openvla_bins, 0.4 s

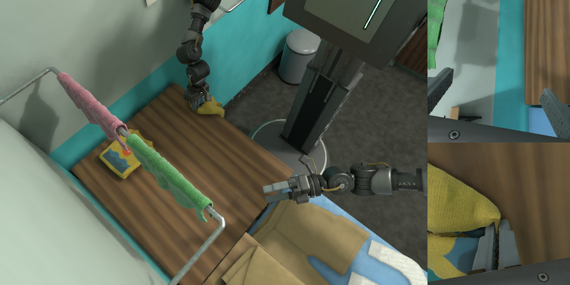R -83 -161 1315, -10 59 80, -67 56 -49, 4. L 170 162 900, -96 23 14, 22 42 88, 110. Base. Camera 1882, -2 -46 -89

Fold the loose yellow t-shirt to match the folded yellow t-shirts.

129 128 129 128 128 128 0 128 128 128 128 128 128 255 128 128 128
